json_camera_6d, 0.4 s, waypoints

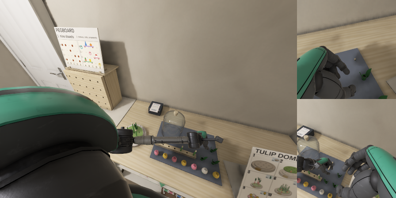R 400 111 236, -40 64 66, 30 -59 75, 30, tips 15 24 125, 21 69 126, 4 70 125, -12 70 122, -28 72 109. L 360 281 608, 52 78 36, -35 58 -74, 13, tips 15 -27 124, 15 -67 126, 6 -43 74, -10 -40 66, -22 -39 59. Base. Head 42 38. Camera 714, 0 -78 -62
{"right": {"position": [0.400, 0.111, 0.236], "rotation": [-0.869, -0.494, -0.045, 0.295, -0.588, 0.753], "gripper": 0.030, "thumb": [0.015, 0.024, 0.125], "index": [0.021, 0.069, 0.126], "middle": [0.004, 0.070, 0.125], "ring": [-0.012, 0.070, 0.122], "little": [-0.028, 0.072, 0.109]}, "left": {"position": [0.360, 0.281, 0.608], "rotation": [0.780, -0.252, -0.572, -0.353, 0.578, -0.735], "gripper": 0.013, "thumb": [0.015, -0.027, 0.124], "index": [0.015, -0.067, 0.126], "middle": [0.006, -0.043, 0.074], "ring": [-0.010, -0.040, 0.066], "little": [-0.022, -0.039, 0.059]}, "base": [0.000, 0.000, 0.000], "head": [0.733, 0.665]}

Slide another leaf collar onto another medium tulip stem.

{"right": {"position": [0.400, 0.111, 0.236], "rotation": [-0.868, -0.494, -0.046, 0.295, -0.588, 0.753], "gripper": 0.030, "thumb": [0.015, 0.024, 0.125], "index": [0.021, 0.069, 0.126], "middle": [0.004, 0.069, 0.125], "ring": [-0.012, 0.070, 0.122], "little": [-0.028, 0.072, 0.109]}, "left": {"position": [0.405, 0.324, 0.659], "rotation": [0.772, -0.368, -0.519, -0.223, 0.608, -0.762], "gripper": 0.013, "thumb": [0.015, -0.027, 0.124], "index": [0.015, -0.067, 0.126], "middle": [0.006, -0.043, 0.074], "ring": [-0.010, -0.040, 0.066], "little": [-0.022, -0.039, 0.059]}, "base": [0.000, 0.000, 0.000], "head": [0.732, 0.665]}
